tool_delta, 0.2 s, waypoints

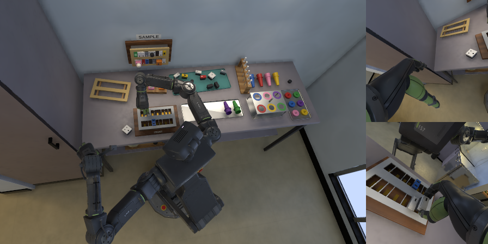R -106 1266 676, 0 100 0, 16 1 -99, 39, tips 15 20 124, 24 74 125, 6 74 125, -10 43 56, -22 42 51. L -319 1072 301, 0 100 0, 63 0 -77, 96, tips 15 12 123, 21 -106 124, 4 -106 125, -13 -107 122, -28 -104 102. Base. Camera 1377, 10 90 42, 99 -11 0

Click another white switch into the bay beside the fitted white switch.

R500500500500500500485t505546481i498475493m499475490r500500500l500500500 L500500500 B500500500
